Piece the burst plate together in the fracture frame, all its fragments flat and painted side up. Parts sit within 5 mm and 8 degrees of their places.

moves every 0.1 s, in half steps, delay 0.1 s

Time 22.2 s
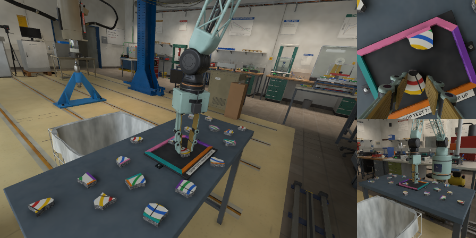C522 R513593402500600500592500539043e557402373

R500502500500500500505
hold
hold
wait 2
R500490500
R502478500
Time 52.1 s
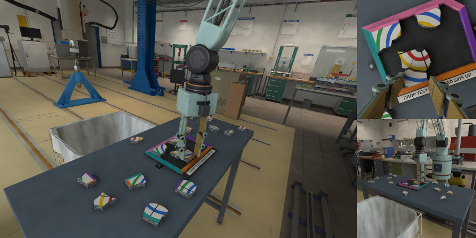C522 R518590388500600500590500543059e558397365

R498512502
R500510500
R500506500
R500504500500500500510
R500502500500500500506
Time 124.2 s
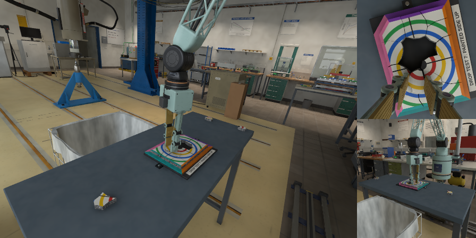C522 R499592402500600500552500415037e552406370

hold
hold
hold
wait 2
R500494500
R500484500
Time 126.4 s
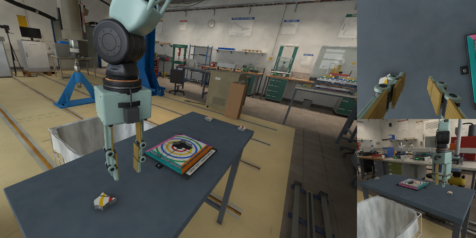C522 R465585349501600501575499566054e535407332

R459514435498438502500
R473512459496462502500
R486508480496482502500
R496502496
hold
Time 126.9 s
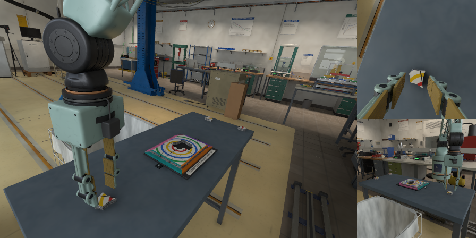C522 R456589334501600501535499594054e529413322

R500500502498500502500
hold
R500500500
hold
R500506500500502500500
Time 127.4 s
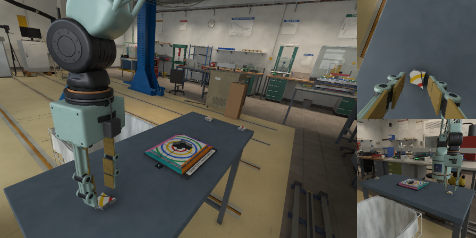C522 R455589334500600500534500594054e529413323

R500512502
R500520500500502500500
R502522500
R502522500
R500518500
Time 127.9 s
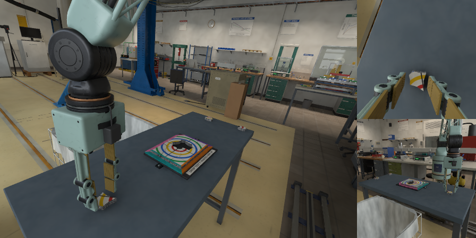C522 R456593334501600500536500593054e528415323

R500510500
R500504500500500502460
R500502500500500502460
R500500500500500500460
R500500500500500500460
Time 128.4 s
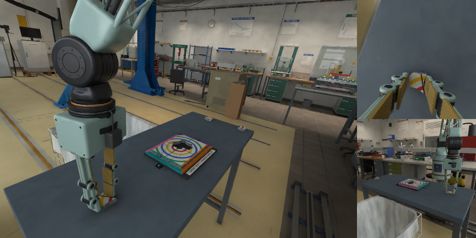C522 R456595334500600500536501593040e527417323

hold
hold
hold
R500492500
R500482500
R500464500
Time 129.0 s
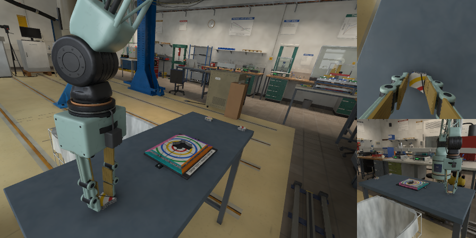C522 R456594334500600500536501593039e527416323

R502454504500504498500
R512458518500514498500
R523472537500526500500
R543488563500546500500
R560496587500564498500
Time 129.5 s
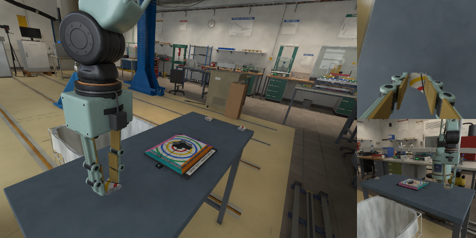C522 R459585340499600500549500587039e532409325

R570500602500574498500
R574500608500578498500
R577498610502580498500
R577498610502582496500
R574500608502580496500
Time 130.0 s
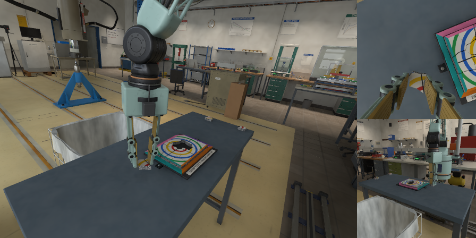C522 R478585368499600499594501533039e542404344

R577500610502580496500
R577498610502580498500
R577500610502580498500
R575502610504580498500
R572504606504578496500
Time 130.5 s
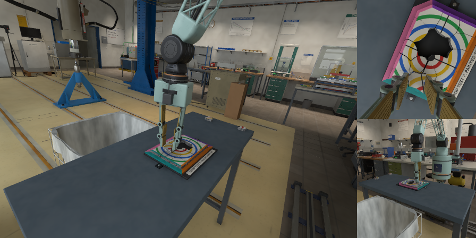C522 R499585397499600499591500459039e553401364

R564508593502568496500
R552510575502556498500
R531506547504536498500
R514502522504518498500
R504502506
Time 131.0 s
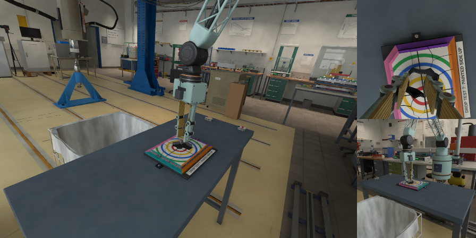C522 R512587417499600499559500419039e562402380

hold
hold
hold
R500502500500498500500
R500504500
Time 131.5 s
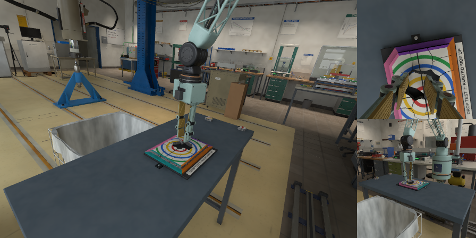C522 R513587418500600500558500419039e562402380

R500506500500498500500
R500506498
R500508500
R500510500
R500512502
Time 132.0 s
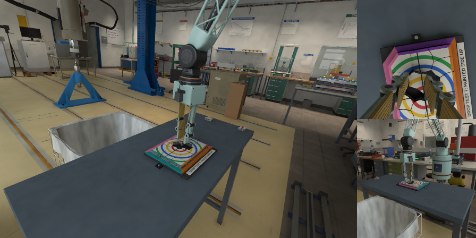C522 R513589418500600500559500419039e561403380

R500512504500498500500
R500508504
R500506502500498502510
R500502500500500502506
hold
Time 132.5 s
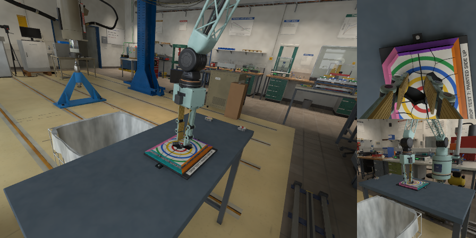C522 R513592418500600500560500420041e560406381

hold
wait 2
R500492500
R502482502
R504470506500498500500
R508466516500494500511
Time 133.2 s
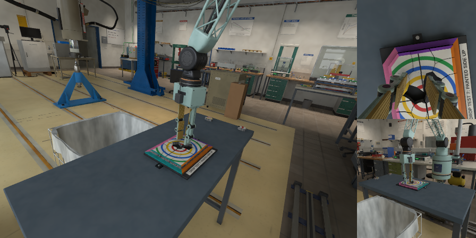C522 R513590418500600500560500420045e561404381

R519476540500484498500
R531490565500474498500
R544498591500464500500
R554500607500458500500
R559500615500456500500
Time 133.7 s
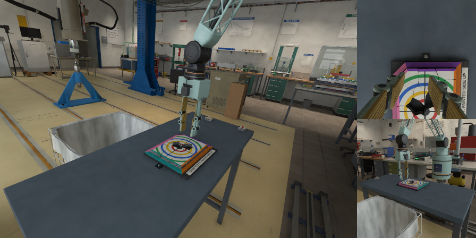C522 R519585432500600500574500433056e568402387

R559502617500456500500
R559500617502454500500
R559500617504454500500
R559502617504454500500
R559500617504454500500
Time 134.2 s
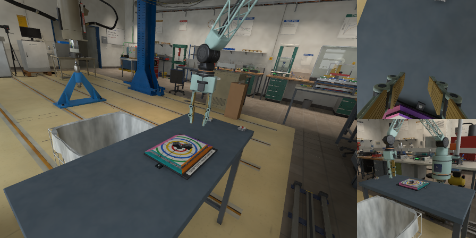C522 R535585463500600498595500470056e581409406

R557500617504454500500
R557502617504456500500
R557506617504456500500
R557512613504456500500
R550516599506462500500
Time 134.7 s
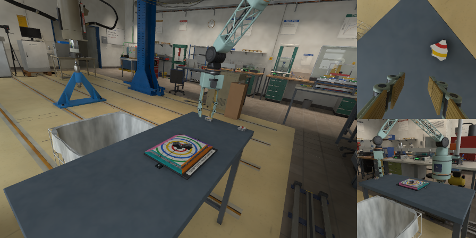C522 R551585494500600498599501512056e594419422

R540518579506470500500
R523512549506480500500
R511508524504490498500
R502502506
hold
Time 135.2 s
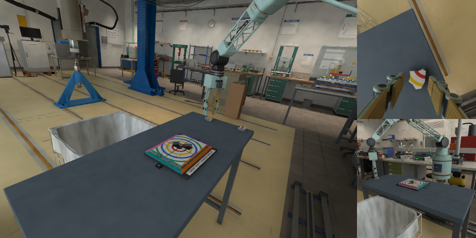C522 R560588512500600498593501536056e600428432

R500500500504500500500
hold
hold
R498508500
R500514500
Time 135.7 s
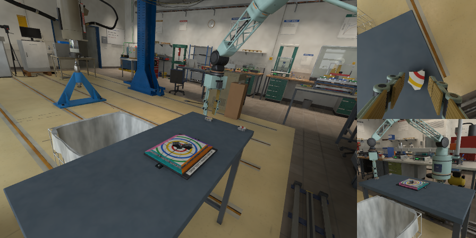C522 R560588513500600500593500536056e600428431

R500520500
R502522498
R500522500
R500518500
R500510500
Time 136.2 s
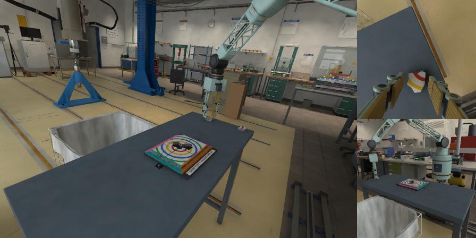C522 R560593512500600500593500536056e599431433

R500504500500500500460
R500500500500500500460
R500500500500500500460
hold
R500500500500500500460
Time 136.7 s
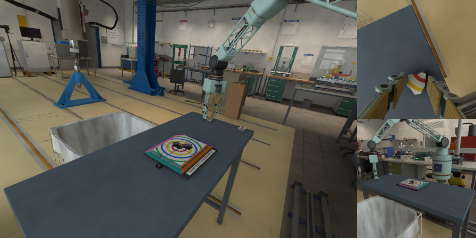C522 R560595512500600500593500536045e599432433

R500500500500500500490
R500500500500500500490
R500494500500500500490
R500482500
R500464498500498500500
R498450494500496500500
